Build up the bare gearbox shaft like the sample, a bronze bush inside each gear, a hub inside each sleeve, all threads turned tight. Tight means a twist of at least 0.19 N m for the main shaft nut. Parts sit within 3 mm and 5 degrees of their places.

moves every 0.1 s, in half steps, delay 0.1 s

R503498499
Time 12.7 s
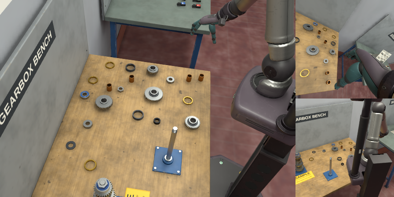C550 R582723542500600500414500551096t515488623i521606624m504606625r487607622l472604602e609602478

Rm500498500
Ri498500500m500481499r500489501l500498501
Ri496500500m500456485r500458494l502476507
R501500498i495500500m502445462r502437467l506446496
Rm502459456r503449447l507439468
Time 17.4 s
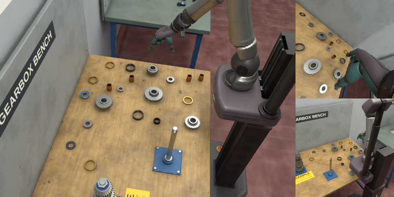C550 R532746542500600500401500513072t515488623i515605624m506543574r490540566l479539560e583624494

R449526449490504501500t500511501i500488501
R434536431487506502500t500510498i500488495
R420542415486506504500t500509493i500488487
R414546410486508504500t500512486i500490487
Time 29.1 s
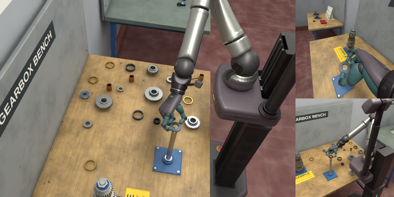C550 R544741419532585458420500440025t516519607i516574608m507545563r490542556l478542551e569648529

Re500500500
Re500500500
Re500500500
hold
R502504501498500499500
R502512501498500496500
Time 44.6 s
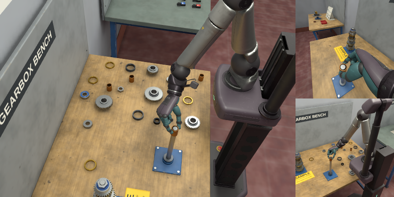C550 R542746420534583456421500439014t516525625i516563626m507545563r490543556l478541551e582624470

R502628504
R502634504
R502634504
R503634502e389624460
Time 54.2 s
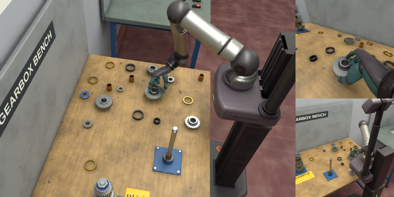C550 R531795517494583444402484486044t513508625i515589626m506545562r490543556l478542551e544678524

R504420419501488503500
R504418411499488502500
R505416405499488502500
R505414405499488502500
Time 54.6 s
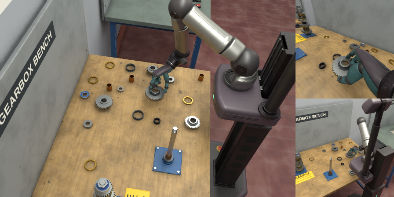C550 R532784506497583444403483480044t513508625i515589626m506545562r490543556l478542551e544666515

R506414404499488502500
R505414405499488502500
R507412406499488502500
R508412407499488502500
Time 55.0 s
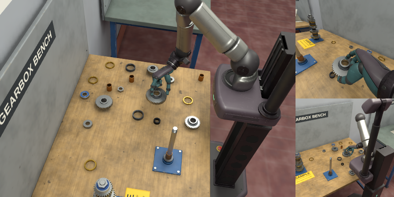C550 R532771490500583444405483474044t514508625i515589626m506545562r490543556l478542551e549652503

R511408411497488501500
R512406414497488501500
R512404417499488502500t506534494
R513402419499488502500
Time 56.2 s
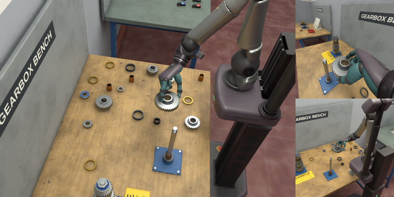C550 R539729448512583446413483454044t516508625i515589626m506545562r490543556l478542551e600618478

R531488397497482501500
R526504409499482502500
R521516426499484502500t502534494
R515524446499488502500
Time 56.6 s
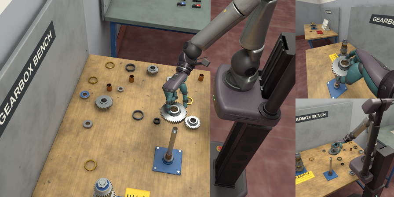C550 R544726430518583447418483446044t516508625i515589626m506545562r490543556l478542551e605618477

R510524467499492502500
R507520483499494502500
R504510493
hold
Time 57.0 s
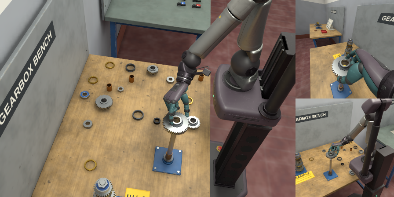C550 R546731423521583448421483441044t514508625i515589626m506545562r490543556l478542551e599619475

hold
hold
hold
hold
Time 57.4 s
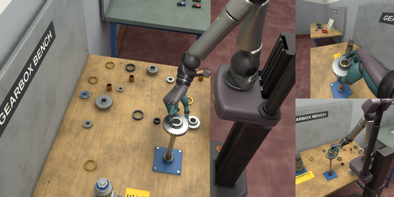C550 R546732422522583448422483440044t514508625i515589626m506545562r490543556l478542551e597619474

R501494505
R503494506
hold
hold
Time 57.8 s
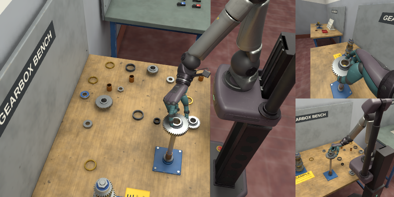C550 R546732423522583448422483440044t514508625i515589626m506545562r490543556l478542551e597619474

hold
R503502502497500501500
R503512502
R503522502
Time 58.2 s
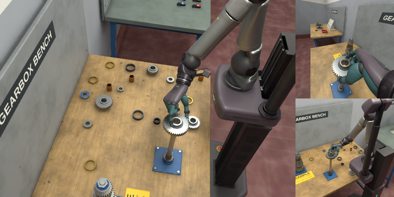C550 R546732423522583448422483440044t514508625i515589626m506545562r490543556l478542551e597619474

R502526504
R502532504
R502540504e440524476
R502552504e424532471
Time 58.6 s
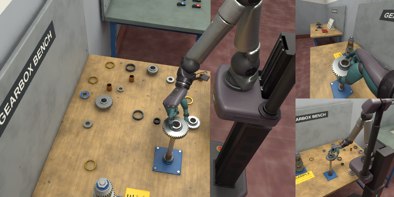C550 R546738423522582448422483440044t514508625i515589626m506545562r490543556l478542551e590621473

R502564501e411540466
R501576503e398556468
R502584504
R502594504
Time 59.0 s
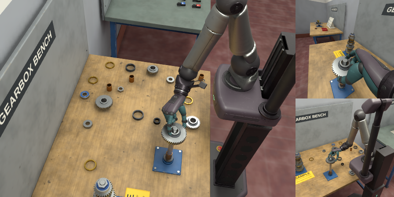C550 R546749422522582448422483440044t514508625i515589626m506545562r490543556l478542551e576627468

R502600504
R502600504
R502594504
R505584503
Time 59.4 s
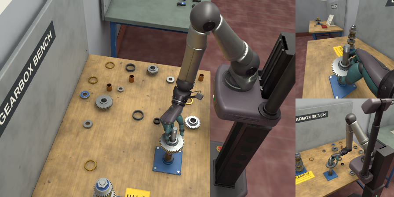C550 R546766423522582448422483440044t514508625i515589626m506545562r490543556l478542551e557641462

R505574503e436588478
R503560502
R502548504
R501534503
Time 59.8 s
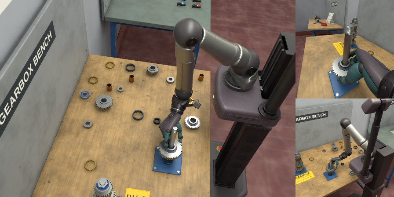C550 R546779422522582448422483440044t514508625i515589626m506545562r490543556l478542551e545656459

R502526504
R502526504
R502530504
R501536503t505534494
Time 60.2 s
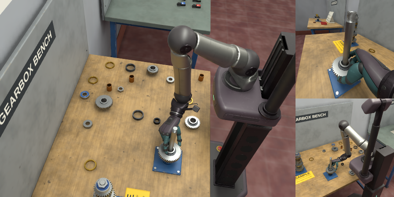C550 R546785423522582448422483440044t514508625i515589626m506545562r490543556l478542551e541663458

R501538503
R501534503
R502524504
R502512504
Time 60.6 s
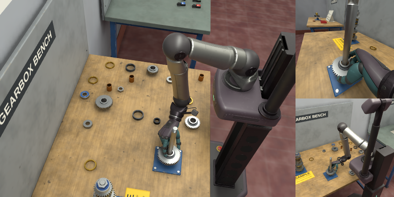C550 R546792423522582448422483440044t515508625i515589626m506545562r490543556l478542551e537670458

hold
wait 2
R503502499500500500500t503530495i502472498
Rt502518499i501483500m500500502
Rt501503502i500499502m500499506r500498502l501499501
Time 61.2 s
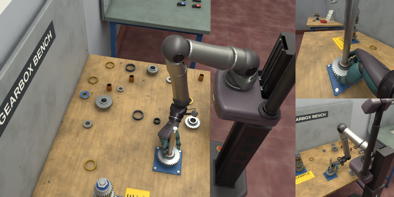C550 R546793423522582448422483440044t516508625i515589626m506545562r490543556l478542551e536673458

Rt500489501i500509500r500499504l500500503
Rt500483499i501514498m500499508r501497507l501497505
Rt498483497i500512497m500500506r500499507l500499504
Rt499489497i500508498m500500505r500499505
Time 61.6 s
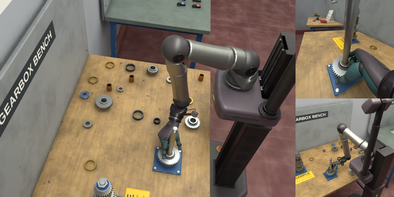C550 R546793422522582448422483440062t516495625i515601625m506543570r490540561l478540555e536673457

R502498504r500501503l500500502
Rr500500502
R499488509t500511501i500488501l501499503
R494472518i500483499
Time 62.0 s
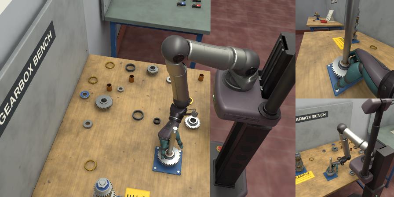C550 R546793423522582448422483440071t515488623i515605624m506544574r490540566l478540557e536673458

R489452531t500513500i500485496e518450520
R484438542500502500500t500510495i500493495e525434524
R479440555501506498500t500508497i500496499e526436531
R471452569501514498500t500512502i501488497m500500498r500500498l500500499e518450541
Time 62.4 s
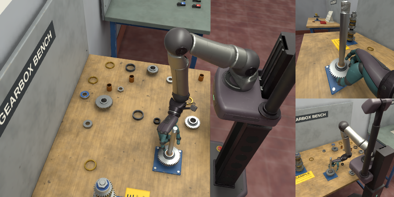C550 R544786427521582448421483441045t515505622i515586621m506544574r490540566l479539559e538667460

R458470587501520498500t500499500i500499497m500500501r500500499l500500501e507470551
R447486606501526498500t500502497i500502500m500500501r500500501l500500501
R440496618502528497500t500507498i500497500m500500499r500500499l500500499
R436502625502530497500t499498498i499502499m500500501r500500501l501500500
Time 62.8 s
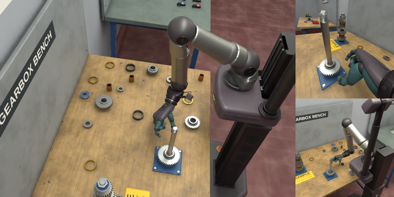C550 R537781441517583446415484450039t516509621i515584620m506543574r490540566l479539560e540660467

R434506626502530497500t500499498i500502500m500500501
R436510627502532497500t500503498i500498500m500500499r500500499l500500499
R436510627502532497500t500498497i500502499m500501500r500500501l499500500e491516558
R438510628502534497500t499497498m501500500r500500501l500500501
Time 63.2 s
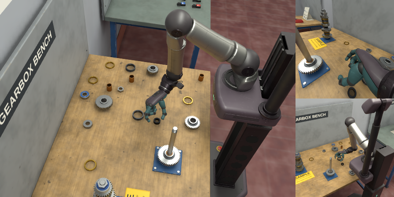C550 R526782461509583445407487465035t515513619i515581619m506544574r490540565l479539559e539661479

R440508629502536497500m500500501r500500501l500500501
R441508630503538495500t500498499
R443506631503542495500
R445504632503544495500
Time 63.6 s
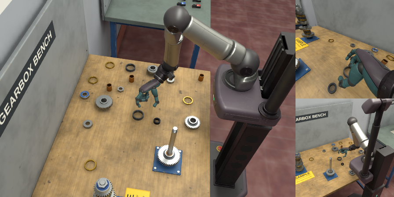C550 R516784482500583445402489484041t515508617i515585618m506544574r490540566l478539560e538663488

R448502632503544495500e503510546
R449502633500542496500e502514543
R448504632500540496500
R448504632500536496500
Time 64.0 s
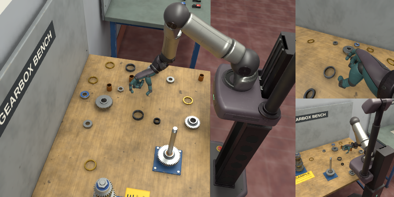C550 R506785503490584446401493508041t515508617i515585618m506544574r490540566l478539560e538665496

R444506630500532496500
R444508630502530497500
R442508629501528498500
R441508628501526498500
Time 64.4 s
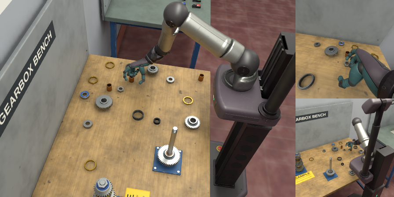C550 R497786525483584449403495525041t515508617i515585618m506544574r490540566l478539560e539669504

R441510628501524498500e496546542
R439512627501524498500
R439512627499524497500
R437514626499524497500
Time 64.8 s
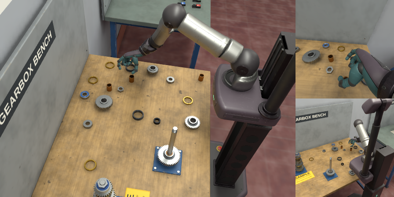C550 R487788545477584451408497538041t515508617i515585618m506544574r490540566l478539560e539675512

R437516626499524497500
R436520625501526498500
R436522616501526498500
R440524602501524498500
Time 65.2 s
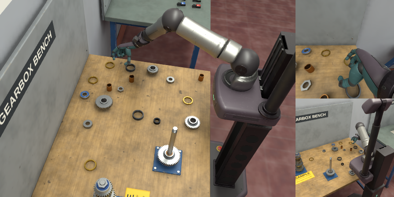C550 R476791566472584454413499550041t515508617i515585618m506544574r490540566l478539560e539686520

R449526579501520498500
R462526552501518498500
R475520527
R488512509500508500500
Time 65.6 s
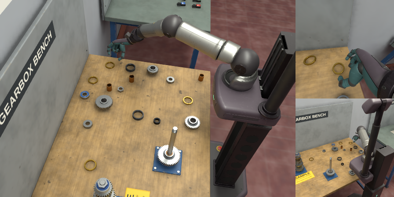C550 R468795579469585457420500559041t515508617i515585618m506544574r490540566l478539560e540698525

hold
hold
hold
hold
hold
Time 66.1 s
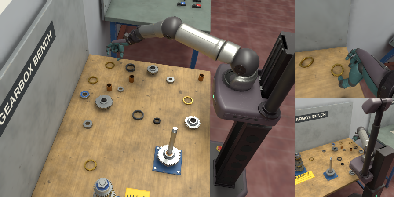C550 R467797580468585458421500561041t515508617i515585618m506544574r490540566l478539560e540700526

hold
hold
hold
R502498497
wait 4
R490522485
R481546473
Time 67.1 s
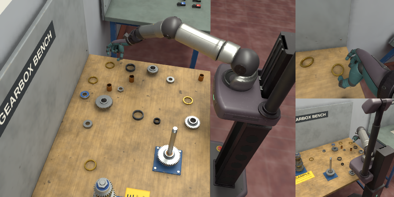C550 R467797580468585458421500561041t515508617i515585618m506544574r490540566l478539560e540700526

R476562465
R479558469
R487538478
hold
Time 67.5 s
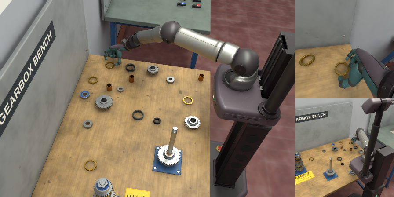C550 R463805575468585458421501561041t515508617i515585618m506544574r490540566l478539560e540707525

R499504495
hold
hold
R501500498t500505493i500495493
